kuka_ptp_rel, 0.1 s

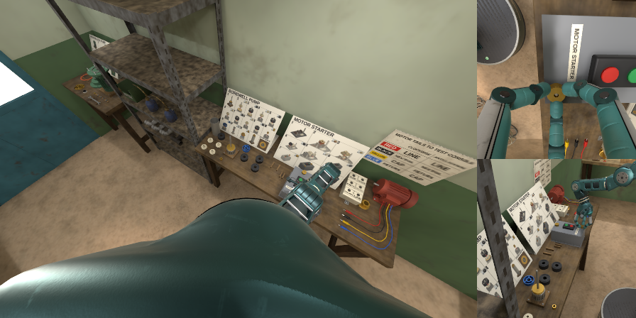R joints 40 40 32 8 -109 13, 417 -267 98, 2 -4 -100, 60 -80 5, 18, tips 0 -18 151, 15 9 151, -15 8 152. Torso joints 827. Base. Camera 99 10 926, 51 9 -86, 17 -99 0

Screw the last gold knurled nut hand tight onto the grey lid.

PTP_REL {A1 0.82, A2 -0.69, A3 1.19, A4 3.75, A5 1.10, A6 6.48}
GRIP(3.4)
